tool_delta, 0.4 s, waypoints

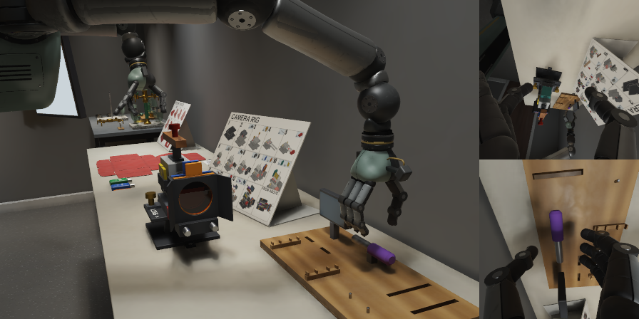R 253 314 818, -1 100 -1, -94 -1 -34, 64, tips 0 -42 145, 23 40 146, 0 40 146, -23 40 146. L -305 130 1439, 23 88 -41, 86 1 51, 80, tips 0 49 145, 23 -102 129, 0 -48 146, -23 -99 133. Base. Camera 406, -1 21 98, 100 5 0

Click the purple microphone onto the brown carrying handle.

R500498509501500500501t500500500i500500500m500500500r500500500 L500500500500500500501t500500500i500499499m500500500r500497497 B500500500
